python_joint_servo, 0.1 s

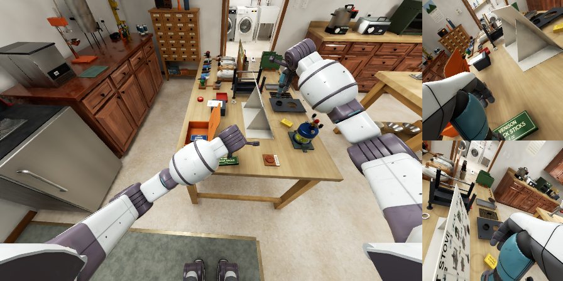R joints 66 40 -39 82 29 -90 53, 845 -397 1102, -1 1 -100, 83 -55 -1, 58, tips 21 19 153, 29 97 155, 6 97 154. L joints 41 14 -56 112 2 -100 60, 573 -90 923, 0 1 -100, -100 -6 0, 72, tips 21 -12 153, 30 -104 155, 6 -104 155. Torso joints 558. Base. Head 0 50. Camera 119 0 1534, 64 0 -77, 0 -100 0
right.servo_j([1.150, 0.694, -0.683, 1.434, 0.502, -1.578, 0.920])
right.gripper.move(0.058)
right.move_thumb(0.021, 0.019, 0.153)
right.move_index(0.029, 0.097, 0.155)
right.move_middle(0.006, 0.097, 0.154)
left.servo_j([0.722, 0.236, -0.982, 1.954, 0.031, -1.745, 1.051])
left.gripper.move(0.072)
left.move_thumb(0.021, -0.012, 0.153)
left.move_index(0.030, -0.104, 0.155)
left.move_middle(0.006, -0.104, 0.155)
torso.move(0.558)
base.move(0.000, 0.000, 0.000)
head.move(-0.001, 0.872)

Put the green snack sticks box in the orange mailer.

right.servo_j([1.168, 0.723, -0.665, 1.329, 0.494, -1.520, 0.887])
right.gripper.move(0.057)
right.move_index(0.029, 0.096, 0.154)
right.move_middle(0.006, 0.096, 0.154)
left.servo_j([0.722, 0.238, -0.982, 1.956, 0.031, -1.744, 1.050])
left.move_index(0.030, -0.105, 0.155)
left.move_middle(0.006, -0.105, 0.155)
